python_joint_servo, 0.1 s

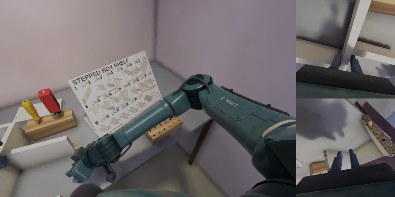R joints 73 14 -111 103 -149 33 -113, 382 139 76, 26 68 -69, -84 51 19, 23. L joints 95 60 -117 91 -88 67 29, 475 367 103, 1 0 -100, -2 -100 0, 28. Torso joints 404. Base. Head -22 42. Camera 107 -31 578, 69 -28 -67, -37 -93 0
right.servo_j([1.281, 0.238, -1.932, 1.797, -2.606, 0.577, -1.975])
right.gripper.move(0.023)
left.servo_j([1.666, 1.040, -2.048, 1.582, -1.529, 1.166, 0.507])
left.gripper.move(0.028)
torso.move(0.404)
base.move(0.000, 0.000, 0.000)
head.move(-0.382, 0.733)

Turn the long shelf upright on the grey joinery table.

left.servo_j([1.664, 1.043, -2.049, 1.585, -1.532, 1.162, 0.518])
left.gripper.move(0.040)
